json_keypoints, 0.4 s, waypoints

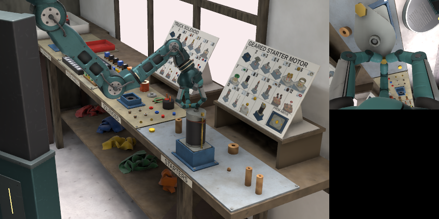R 451 -329 205, 0 1 -100, -19 98 1, 10, tips 0 -13 137, 11 6 137, -12 7 138. Base. Camera -1070 -1146 951, 78 48 -40, 52 -85 0
{"arm": {"points": [450.2, -330.0, 324.7, 453.6, -344.0, 204.6, 447.8, -314.4, 204.8], "thumb": [0.0, -13.2, 136.8], "index": [11.1, 6.4, 136.9], "middle": [-12.2, 7.0, 137.5]}, "base": [0.0, 0.0, 0.000]}

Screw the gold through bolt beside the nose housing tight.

{"arm": {"points": [450.6, -330.3, 326.8, 445.5, -338.3, 206.8, 455.9, -321.2, 206.9], "thumb": [0.0, -12.0, 136.3], "index": [9.8, 6.2, 136.5], "middle": [-7.9, 4.9, 135.3]}}
